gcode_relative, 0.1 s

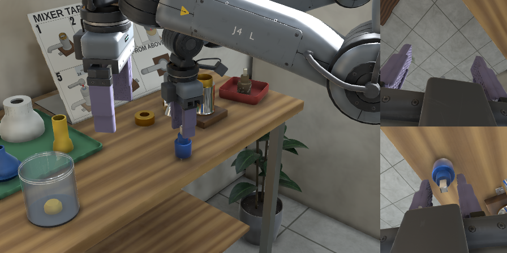R 369 -212 927, 0 0 -100, 60 -80 0, 40. L 427 114 1134, 0 0 -100, 0 -100 0, 94. Base. Camera 238 740 1453, 11 -87 -48, -99 -12 0

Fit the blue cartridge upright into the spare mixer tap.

T1 G91 G1 X0.0 Y0.0 Z0.0 A0.0 B0.0 C0.0 S0.3
